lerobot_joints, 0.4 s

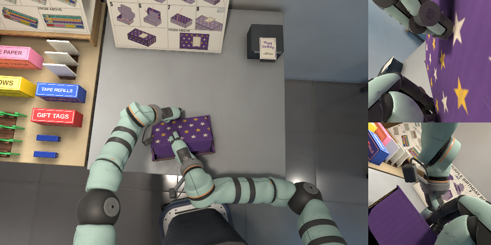R joints 42 22 -60 107 21 -93 95, 475 11 915, 33 7 -94, 93 17 34, 35, tips 13 15 105, 18 63 106, 4 62 105. L joints 85 12 -129 34 1 46 70, 580 -1 839, 6 -8 -99, -13 99 -9, 0, tips 12 -36 103, 17 -45 105, 3 -45 104. Torso joints 305. Base. Camera 385 2 1745, 18 -4 -98, -21 -98 0
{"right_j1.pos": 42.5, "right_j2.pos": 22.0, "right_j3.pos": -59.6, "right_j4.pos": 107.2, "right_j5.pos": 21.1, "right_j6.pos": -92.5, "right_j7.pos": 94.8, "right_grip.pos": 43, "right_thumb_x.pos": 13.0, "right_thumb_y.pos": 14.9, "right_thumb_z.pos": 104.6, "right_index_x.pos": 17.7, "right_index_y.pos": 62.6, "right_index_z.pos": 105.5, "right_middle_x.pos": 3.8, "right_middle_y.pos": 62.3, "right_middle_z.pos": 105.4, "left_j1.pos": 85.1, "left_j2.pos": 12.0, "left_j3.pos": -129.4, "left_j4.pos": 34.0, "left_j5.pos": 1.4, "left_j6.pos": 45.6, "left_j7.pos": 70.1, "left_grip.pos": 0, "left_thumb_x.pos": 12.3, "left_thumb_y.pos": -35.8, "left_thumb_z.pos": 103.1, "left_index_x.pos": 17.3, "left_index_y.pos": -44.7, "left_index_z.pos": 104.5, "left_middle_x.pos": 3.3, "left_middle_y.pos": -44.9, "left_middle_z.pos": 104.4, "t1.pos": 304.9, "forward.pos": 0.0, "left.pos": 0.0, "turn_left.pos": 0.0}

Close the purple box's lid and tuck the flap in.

{"right_j1.pos": 39.6, "right_j2.pos": 22.9, "right_j3.pos": -65.6, "right_j4.pos": 106.4, "right_j5.pos": 7.9, "right_j6.pos": -87.7, "right_j7.pos": 100.4, "right_grip.pos": 25, "right_thumb_x.pos": 12.9, "right_thumb_y.pos": 21.5, "right_thumb_z.pos": 103.5, "right_index_x.pos": 17.7, "right_index_y.pos": 62.3, "right_index_z.pos": 105.4, "right_middle_x.pos": 3.8, "right_middle_y.pos": 61.9, "right_middle_z.pos": 105.4, "left_j1.pos": 85.0, "left_j2.pos": 12.0, "left_j3.pos": -129.4, "left_j4.pos": 33.9, "left_j5.pos": 1.4, "left_j6.pos": 45.6, "left_j7.pos": 70.0, "left_grip.pos": 0, "left_thumb_x.pos": 13.4, "left_thumb_y.pos": -35.4, "left_thumb_z.pos": 103.5, "left_index_x.pos": 17.3, "left_index_y.pos": -43.1, "left_index_z.pos": 104.5, "left_middle_x.pos": 3.3, "left_middle_y.pos": -45.3, "left_middle_z.pos": 104.5, "t1.pos": 304.6, "forward.pos": 0.1, "left.pos": 0.0, "turn_left.pos": 0.0}
